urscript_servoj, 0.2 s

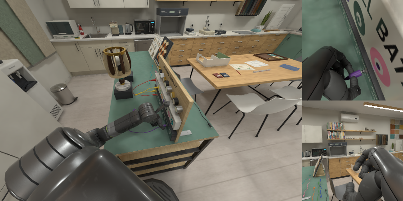R joints 23 46 37 117 98 -75 22, 382 -332 453, 38 79 -49, 78 1 62, 15, tips 17 25 107, 17 68 108, 6 43 75, -10 40 66, -22 39 60. L joints 10 36 -22 128 29 -95 98, 375 180 55, 5 -58 -82, -63 -65 42, 0, tips 19 -35 106, 19 -56 108, 6 -45 62, -10 -44 56, -22 -42 51. Torso joints 373. Base. Head 35 44. Camera 57 47 609, 59 41 -69, 57 -82 0
servoj([0.4071, 0.8056, 0.6403, 2.0476, 1.7110, -1.3131, 0.3799]) # right
rq_move(214) # right
set_thumb([0.017, 0.025, 0.107]) # right
set_index([0.017, 0.068, 0.108]) # right
set_middle([0.006, 0.043, 0.075]) # right
set_ring([-0.010, 0.040, 0.066]) # right
set_little([-0.022, 0.039, 0.060]) # right
servoj([0.1786, 0.6210, -0.3891, 2.2319, 0.4978, -1.6646, 1.7144]) # left
rq_move(254) # left
set_thumb([0.019, -0.035, 0.106]) # left
set_index([0.019, -0.056, 0.108]) # left
set_middle([0.006, -0.045, 0.062]) # left
set_ring([-0.010, -0.044, 0.056]) # left
set_little([-0.022, -0.042, 0.051]) # left
set_torso([0.373])
set_base([0.000, 0.000, 0.0000])
set_head([0.6079, 0.7607])

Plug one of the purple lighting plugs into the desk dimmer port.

servoj([0.4071, 0.8051, 0.6396, 2.0447, 1.7112, -1.3132, 0.3773]) # right
set_index([0.017, 0.069, 0.108]) # right
set_middle([0.006, 0.044, 0.075]) # right
set_ring([-0.010, 0.040, 0.067]) # right
set_little([-0.021, 0.039, 0.059]) # right
servoj([0.2054, 0.5917, -0.4116, 2.2214, 0.4664, -1.6857, 1.7379]) # left
rq_move(255) # left
set_thumb([0.023, -0.059, 0.090]) # left
set_index([0.025, -0.035, 0.091]) # left
set_little([-0.021, -0.042, 0.051]) # left
set_base([0.000, 0.000, -0.0005])
set_head([0.6065, 0.7594])
